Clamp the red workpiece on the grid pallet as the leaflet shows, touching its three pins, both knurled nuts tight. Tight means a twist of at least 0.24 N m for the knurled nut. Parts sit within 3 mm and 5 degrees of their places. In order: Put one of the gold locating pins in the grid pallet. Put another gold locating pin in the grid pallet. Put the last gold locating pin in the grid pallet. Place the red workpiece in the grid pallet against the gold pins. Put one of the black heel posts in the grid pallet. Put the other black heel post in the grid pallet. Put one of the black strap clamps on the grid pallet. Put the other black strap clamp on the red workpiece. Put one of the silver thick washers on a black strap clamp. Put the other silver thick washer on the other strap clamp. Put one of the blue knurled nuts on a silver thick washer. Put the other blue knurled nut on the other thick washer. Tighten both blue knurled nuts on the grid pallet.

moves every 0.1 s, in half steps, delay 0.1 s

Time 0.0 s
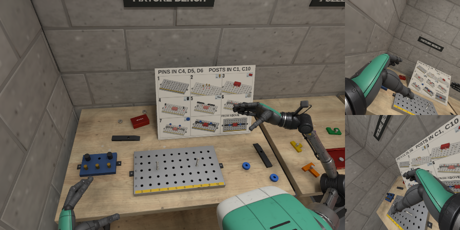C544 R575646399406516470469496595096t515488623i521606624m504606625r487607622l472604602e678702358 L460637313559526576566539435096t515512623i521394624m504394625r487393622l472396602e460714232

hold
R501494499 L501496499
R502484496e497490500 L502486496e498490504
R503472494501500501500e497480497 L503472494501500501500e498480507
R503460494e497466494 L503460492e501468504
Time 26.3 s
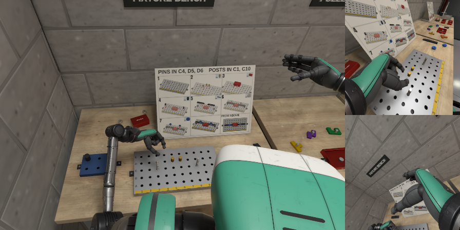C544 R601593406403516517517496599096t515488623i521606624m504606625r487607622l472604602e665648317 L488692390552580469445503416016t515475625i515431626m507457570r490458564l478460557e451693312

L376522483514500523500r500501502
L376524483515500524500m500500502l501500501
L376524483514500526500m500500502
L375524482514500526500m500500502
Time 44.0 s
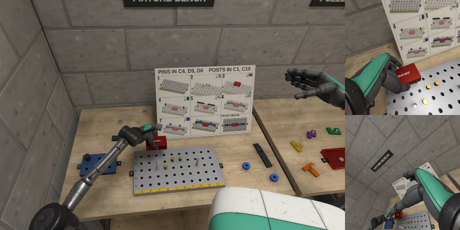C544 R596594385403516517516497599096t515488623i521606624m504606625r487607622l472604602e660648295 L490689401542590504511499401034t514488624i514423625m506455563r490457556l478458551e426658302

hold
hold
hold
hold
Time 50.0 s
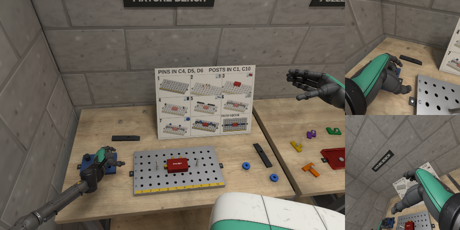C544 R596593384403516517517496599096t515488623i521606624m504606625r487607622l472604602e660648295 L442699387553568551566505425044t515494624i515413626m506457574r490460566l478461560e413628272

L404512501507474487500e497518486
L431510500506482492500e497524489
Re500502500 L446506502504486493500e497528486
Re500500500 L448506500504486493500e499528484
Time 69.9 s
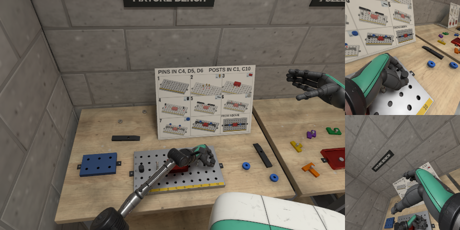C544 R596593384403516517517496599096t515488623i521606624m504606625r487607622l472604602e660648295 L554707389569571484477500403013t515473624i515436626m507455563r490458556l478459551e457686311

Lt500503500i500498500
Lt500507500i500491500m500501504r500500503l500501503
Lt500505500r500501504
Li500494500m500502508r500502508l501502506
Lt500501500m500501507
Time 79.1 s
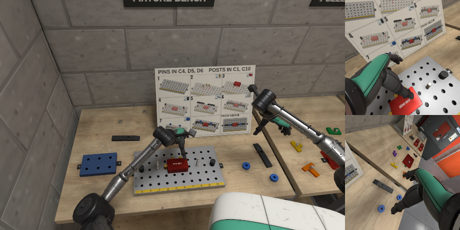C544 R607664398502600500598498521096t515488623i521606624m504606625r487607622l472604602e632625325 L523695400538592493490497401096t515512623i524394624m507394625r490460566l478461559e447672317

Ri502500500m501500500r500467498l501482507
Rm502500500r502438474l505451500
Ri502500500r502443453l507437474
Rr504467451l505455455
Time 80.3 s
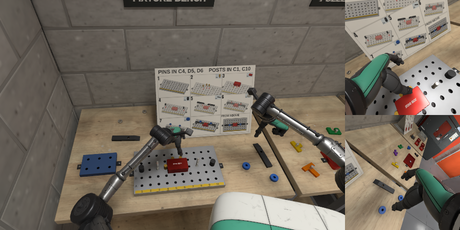C544 R609673400502600500598498521079t515499624i524591626m506595625r490540566l479539560e632627325 L515696403534594495492497400073t515496624i524410626m507405625r490460566l478461559e444669316

R526618519t500512500i500489500m500488500 L396510539501494516500t500488500i500511500m500512500
R526620522501500501500t500511500i500489500m500488500e497548506 L389508543502494517500t500493500i500511500m500512500
R525616520t500511500i500496500m500488500e493544504 L387510541502494520500t500495500i500505500m500512500
R524602516t500509500i500495500m500495500 L386510540502494520500t500497500i500505500m500505500
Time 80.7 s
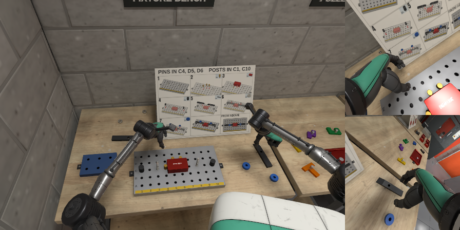C544 R614698404501600499598499521053t515512625i524579626m506580625r490540566l479539560e631637326 L492699412523597497496498400051t515487625i524422626m506420625r490460566l478461559e440666315

R517576512t500503500m500495500 L386506540504494518500m500505500
R511554506t500503500 L386510540502494517500t500497500
R506528503i500498500r500500499 L387510541501494518500t500499500m500502500
Rt500511498i499494499m500494499r500500497l500500498 L390510541502494520500t500494499i500503499m500503499r500500499
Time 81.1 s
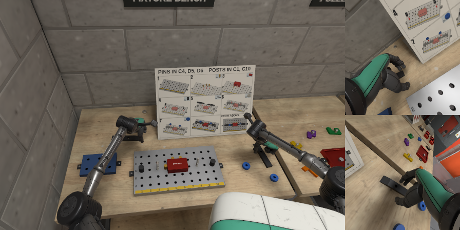C544 R617710406501600500598499521044t515517625i524576626m506576625r490540566l479539560e629643326 L468701421510599499501499400044t515484625i524425626m506424625r490460566l478461559e439663316

Rt500502500i500498500m500499500r499500500l500499500 L406518535502494517500t500499500i500501500m500501500r500499500
Rt500499500i500501500m500501500r500500501l500500501 L426526527504494513500t500499500i500499500r500500501
Rl500500501 L459534515m500499500r500500501
R500498500 L486536505i500499500m500499500
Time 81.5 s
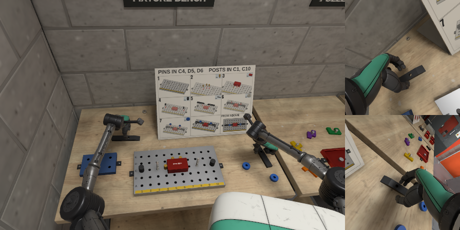C544 R617710406501600500598499521041t515519624i524575625m506575625r490540566l479539560e629643326 L451706427502600500504500400042t515482624i524425625m506425625r490460566l478461559e441662318

L500526500
hold
hold
hold
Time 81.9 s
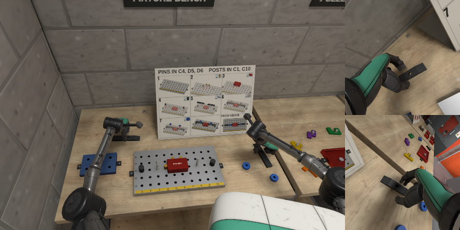C544 R617710406501600500598499521042t515518624i524575625m506576625r490540566l479539560e629643326 L451709427502600501504501400042t515482624i524425625m506425625r490460566l478461559e441663318

R516508496 L494512506
R528518492 L490526510499500501500
R526526492 L493532507
R511528497 L498528504
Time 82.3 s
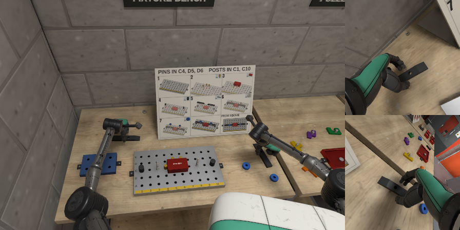C544 R621713405501600500598499521042t515518624i524575625m506576625r490540566l479539560e631644325 L450713428501600500504500400042t515482624i524425625m506425625r490460566l478461559e443664319

R503518497 L497518500
R499506499
L499500499
hold
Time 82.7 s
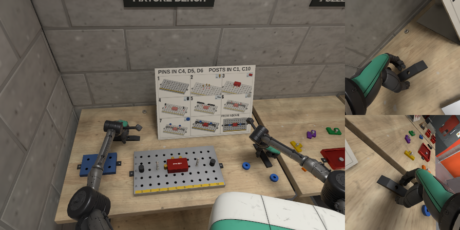C544 R621716405501600500598499521042t515518624i524575625m506576625r490540566l479539560e631646325 L450716428501600500504500400042t515482624i524425625m506425625r490460566l478461559e444664319

hold
hold
L503500500
hold
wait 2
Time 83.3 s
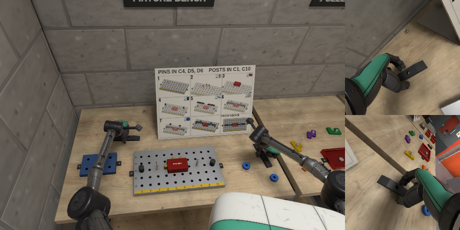C544 R621716405501600500598499521042t515518624i524575625m506576625r490540566l479539560e631646325 L450716428501600500504500400042t515482624i524425625m506425625r490460566l478461559e444664319

Lt500495500i500505500m500505500
hold
Lt500495500i500505500m500505500
Lt500495500i500505500m500505500
Li500505500m500505500
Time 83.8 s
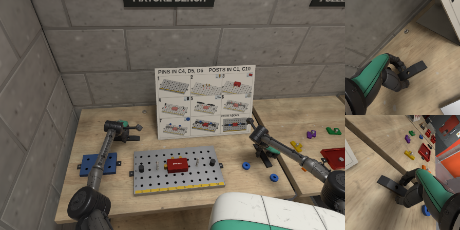C544 R621716405501600500598499521042t515518624i524575625m506576625r490540566l479539560e631646325 L450716428501600500504500400032t515477625i524430625m506430625r490460566l478461559e444664319

Lt500495500i500505500m500505500
Lt500495500i500505500m500505500
Lt500495500i500501500m500500499
L500502500t501493499i500503499m500503499r500500499
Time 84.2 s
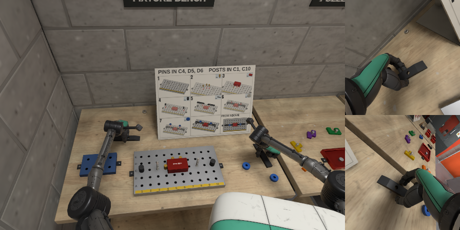C544 R621716405501600500598499521042t515518624i524575625m506576625r490540566l479539560e631646325 L450716428501600500504500400026t515474625i524434626m506434625r490460566l478461559e444664319

Lt502482494i499509497m499508496r500500497l501500498
Lt503471489i498515495m499514494
Lt503469488i498516495m499515494r500500497l501499497
L500500500r500500497
L500498500i497516495r500500497l500500498
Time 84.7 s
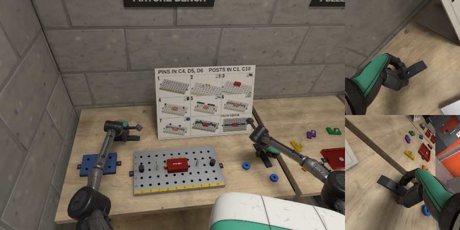C544 R621716405501600500598499521042t515518624i524575625m506576625r490540566l479539560e631646325 L450716428501600500504500400022t515472624i524435625m506435625r490460563l479460556e444664319

L501486499r500500497l500500498e490490498
L503470494r500500497l500500498
L517456478
L544452450501498499500m500515494r500499497l500499498
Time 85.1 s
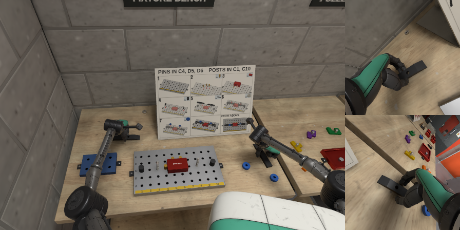C544 R621716405501600500598499521042t515518624i524575625m506576625r490540566l479539560e631646325 L452711426501600500504500400022t515472624i523435625m506435625r490460559l479460554e441663318

L564456425501496499500
L574456413500496500500
L577454407499496499500r500499499l500499498
L577454407499496499500
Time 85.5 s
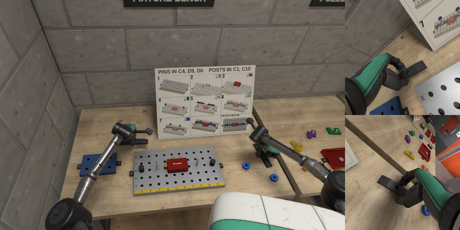C544 R621716405501600500598499521042t515518624i524575625m506576625r490540566l479539560e631646325 L466703409501600501507501400022t515472624i523435625m507435625r490459557l478459552e431662307

L577456407497496500500
L576456405497496500500r499499499
L571456410499496499500
L567460417499496499500
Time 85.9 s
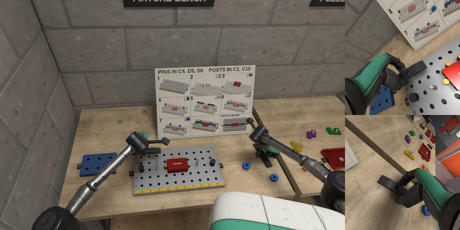C544 R621716405501600500598499521042t515518624i524575625m506576625r490540566l479539560e631646325 L481694390501600501510501401022t515472624i523435625m507435625r490458556l478458551e427661301

L551474437e497494500
L528500465
L509514486
hold
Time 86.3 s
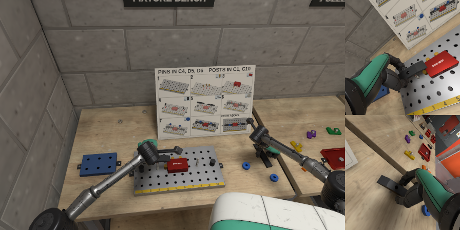C544 R621716405501600500598499521042t515518624i524575625m506576625r490540566l479539560e631646325 L488693381501600501512501401022t515472624i523435625m507435625r490458556l478458551e426660301

hold
hold
hold
hold
L504500499498498504500
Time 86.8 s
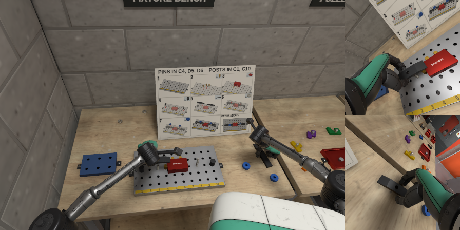C544 R621716405501600500598499521042t515518624i524575625m506576625r490540566l479539560e631646325 L488694381501600501512500401022t515472624i523435625m507435625r490458556l478458551e426660301

L509502497
L507502499498500504500
L501504499500500503500
L499506499
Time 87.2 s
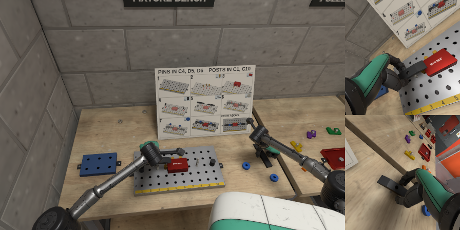C544 R621716405501600500598499521042t515518624i524575625m506576625r490540566l479539560e631646325 L489695381498600500512500401022t515472624i523435625m507435625r490458556l478458551e427662302

L500508497
L500512500
L500516500
L500520497
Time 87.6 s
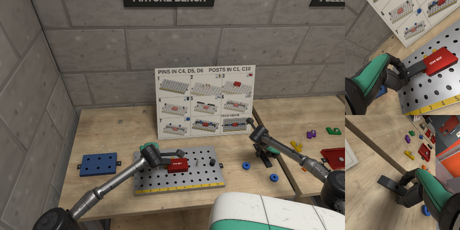C544 R621716405501600500598499521042t515518624i524575625m506576625r490540566l479539560e631646325 L489698381498600500512500401022t515472624i523435625m507435625r490458556l478458551e427662301

L500520497
L500516500
L500512500
L501506499
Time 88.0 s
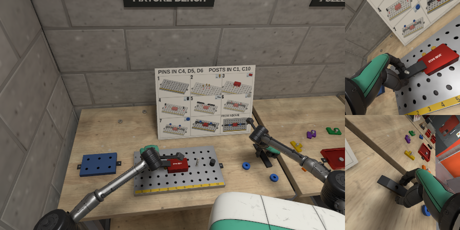C544 R621716405501600500598499521042t515518624i524575625m506576625r490540566l479539560e631646325 L489702381498600500513500401022t515472624i523435625m507435625r490458556l478458551e427663301

hold
hold
Rt500506500i500495500m500495500 L501500499t501484496i500508498m499508497
Lt499500500i500501500m500501500
Ri500495500 Lt500501500i500499500m500499500
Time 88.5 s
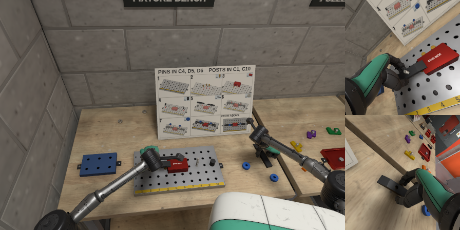C544 R621716405501600500598499521038t515521624i524573626m506573625r490540566l479539560e631646325 L489702381498600500513500401023t515473624i524435626m507435625r490458556l478458551e427664301

Rt500505500i500495500m500495500 Lt500501500i499498500m500498500
Rt500504500i500495500m500495500 Lt500501500i499498500m500498500
Rt500504500i500495500 Lt500502500i500497500m500497500
Rt500499500i500495500m501495500 Lt500508500i500492500m500492500r500500503l500501503
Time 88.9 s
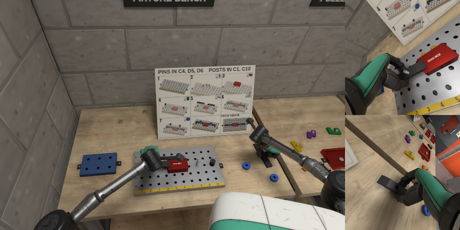C544 R621716405501600500598499521027t515525625i524567626m506567625r490540566l479539560e631646325 L489702381498600500512500401028t515475625i523433626m507433626r490458556l478458551e427664301

Ri500499500m501495500 Li501492500r500501504
Rt500507498i500497499m500498499r500500499 Lt501505500r501503504l501502506
Rt501521494i499492497m499494497r500500497l500500498 Lr500501505l501501504
Rt503531489i498487495m499489494 Lr500500504l500500503
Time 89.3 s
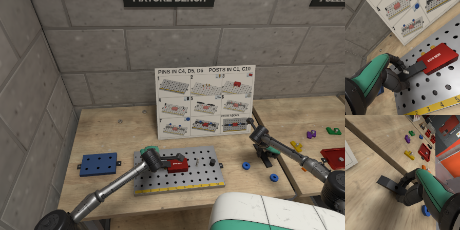C544 R621716405501600500598499521025t515525624i524565625m506565625r490540566l479539560e631646325 L489702381498600500512500401042t515482625i524425626m507425626r490460560l478460555e428664301

Rt503532488i498485495m499487494r500500497l501500497 Lr500500504l500500502
Rr500500497 Lr500500502l500500502
Rl501501497 Lr500500502
Rr500500497 L500488500
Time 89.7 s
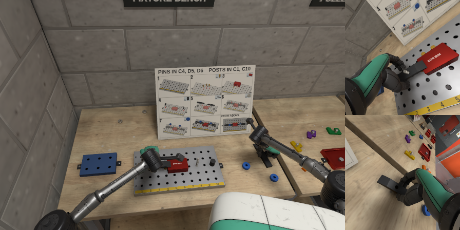C544 R621716405501600500598499521022t515528624i524565625m506565625r491540562l479539556e631646325 L489702381498600500512500401042t515482625i524424626m507425626r490460565l478460558e427664301

Rr500500497l500500498 L500470500l501501501
Rl500500498 L482458504r500500501
Rr499501497l500500498 L453456512
L429458518
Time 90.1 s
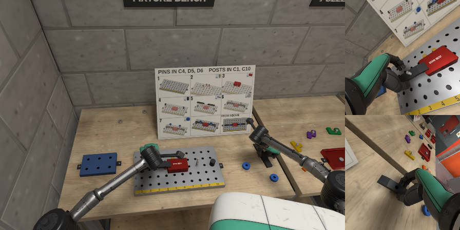C544 R621716405501600500598499521022t515528624i524565625m506565625r491540559l479540554e631646325 L487696381498600500512500401043t515482625i524424626m507425626r490460566l479461559e426660300

R500498500t504530489l500501498 L417464521
R500496500 L425472520
R500494500r500501499 L443478516
R500482500 L467486509
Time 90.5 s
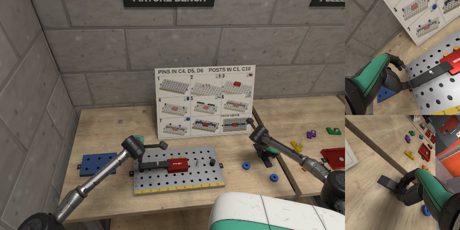C544 R621716405501600500598499521022t515528624i524565625m506565625r490541557l478541552e631646325 L471690385498600500512500401043t515482625i524424626m507425626r490460566l479461559e421654295

R500462500 L486492503
R476448495501488499500r500501499l500501499
R437446486500466500500
R400452477500448500500
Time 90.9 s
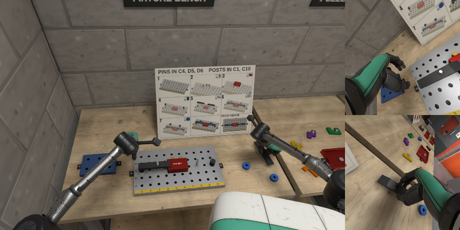C544 R618709404501600501596498527022t516528624i524565625m506565625r490542556l478541551e634642324 L468688386498600500512500401043t515482625i524424626m507425626r490460566l479461559e420653294

R379460472500436500500e510478496
R369466470500432500500e501478501
R366468470499430501500e494480506
R366468470497430500500e484484510 L500500500
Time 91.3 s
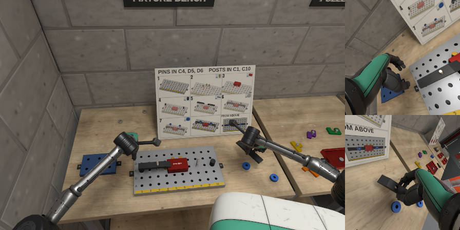C544 R593701398502600501574498567022t516528624i524565625m506565625r490542556l478542551e635638324 L468688386498600500512500401043t515482625i524424626m507425626r490460566l479461559e420653294

R366466470499430501500e479484512
R366466470499430501500e473484515
R368468469499430501500e471488516
R372466470499432501500e469488516
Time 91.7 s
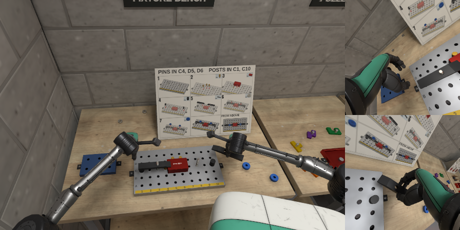C544 R565695392502600500532500595022t516528624i524565625m506565625r490542556l478542551e629635327 L468688386498600500512500401043t515482625i524424626m507425626r490460566l479461559e420653294

R379470472500438503500e466490516
R404482478501450501500e469494513
R444506487501470501500
R477516497499488501500
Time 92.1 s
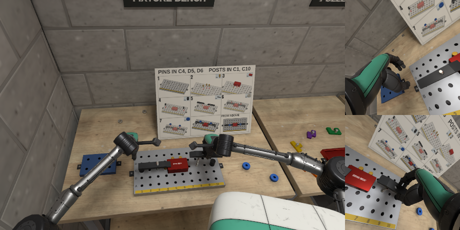C544 R542691387502600500491500600022t516528624i524565625m506565625r490542556l478542551e623634329 L468688386498600500512500401043t515482625i524424626m507425626r490460566l479461559e420653294

R496510498
R500500500
R500496500501500501500
hold
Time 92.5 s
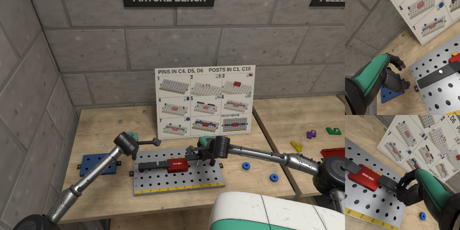C544 R541693386502600499489501599022t516528624i524565625m506565625r490542556l478542551e622635330 L468688386498600500512500401043t515482625i524424626m507425626r490460566l479461559e420653294

hold
hold
R504506499499500501500
R506512500499498501500
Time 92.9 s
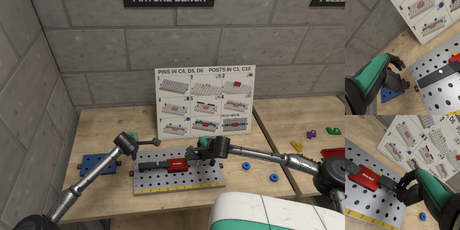C544 R541694386501600500488501599022t516528624i524565625m506565625r490542556l478542551e623635329 L468688386498600500512500401043t515482625i524424626m507425626r490460566l479461559e420653294

R506512500
R503506500
R501506499t502529489i497484495r500501500
R499508499
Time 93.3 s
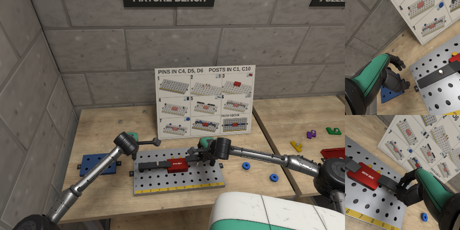C544 R542696386501600499488501599022t516528624i524565625m506565625r490542556l478542551e623636329 L468688386498600500512500401043t515482625i524424626m507425626r490460566l479461559e420653294

R500512500
R500516500
R501520499
R500520497
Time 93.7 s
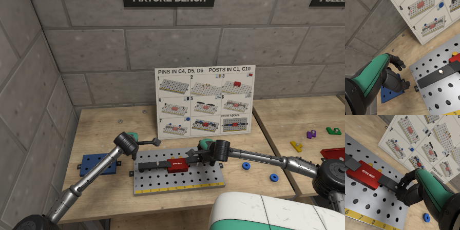C544 R542700386501600499488501599022t515528624i523565625m505565625r490543556l478542551e623638329 L468688386498600500512500401043t515482625i524424626m507425626r490460566l479461559e420653294

R501516499
R500512500
R500506500
hold
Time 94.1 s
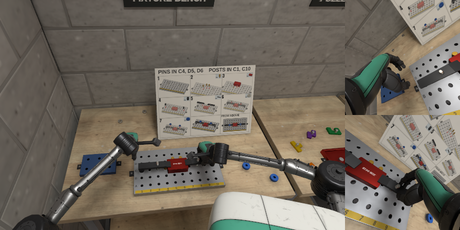C544 R542703386501600499488501599022t515528624i523565625m505565625r490543556l478542551e623640329 L468688386498600500512500401043t515482625i524424626m507425626r490460566l479461559e420653294

hold
R501500499t501515496i499492498m500493498
Rt500499500i500499500m500499500
Ri500501500m500501500
Rt500499500i500502500m500502500
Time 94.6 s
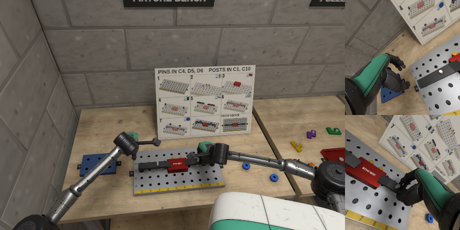C544 R542703386501600499488501599025t515526624i523566626m505566625r490543556l478542551e623640329 L468688386498600500512500401043t515482625i524424626m507425626r490460566l479461559e420653294

Rt500499500i500502500m500502500
Rt500498500i500503500m500503500
R499500499t500491500i500508500m500508500r500499504l500499503
Rt500493500
Ri501505500m501505500r500498507l501498506
